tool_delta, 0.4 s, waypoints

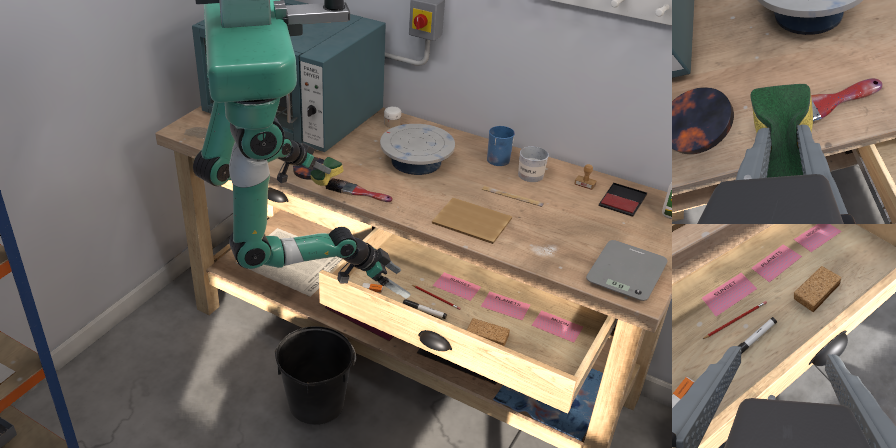R 164 1386 1631, 64 73 24, 22 12 -97, 80. L -48 1324 2102, 52 66 54, 73 -1 -69, 25. Base. Camera 2316, 0 59 81, 100 1 0

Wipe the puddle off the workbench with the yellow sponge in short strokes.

R499500500 L500499500500500500496 B456608625
